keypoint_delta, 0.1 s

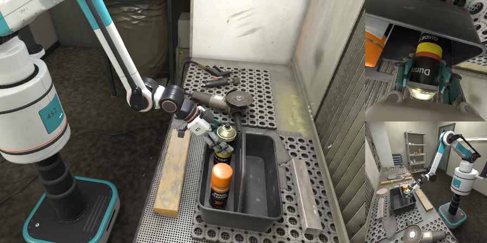R 153 690 671, 74 65 -13, 17 1 99, 66. Camera 866, 0 66 75, 100 0 0

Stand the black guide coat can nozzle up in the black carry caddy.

R500525500500502509497501491
